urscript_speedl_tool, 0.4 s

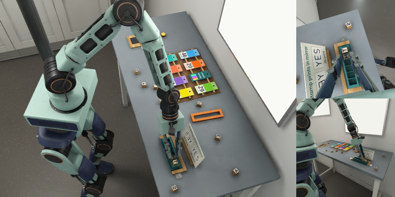R 102 1132 529, 11 90 -41, -96 -1 -28, 25. Base. Camera 1199, 0 82 58, 100 0 0

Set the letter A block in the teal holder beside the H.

speedl(in_tool([0.077, -0.045, -0.102, 0.27, 0.01, -0.56]), a=5)
rq_move(175)
set_base([0.000, 0.000, 0.000])
